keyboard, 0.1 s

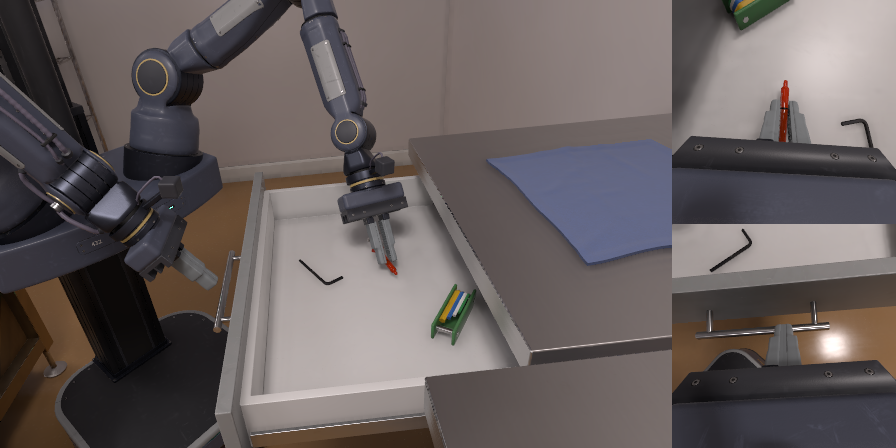R -230 438 574, 57 82 5, 8 0 -100, 0. L 54 487 677, 20 81 -55, -94 0 -33, 9. Camera 516, -4 52 85, 100 7 0

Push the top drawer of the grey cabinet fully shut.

L> f2 x9
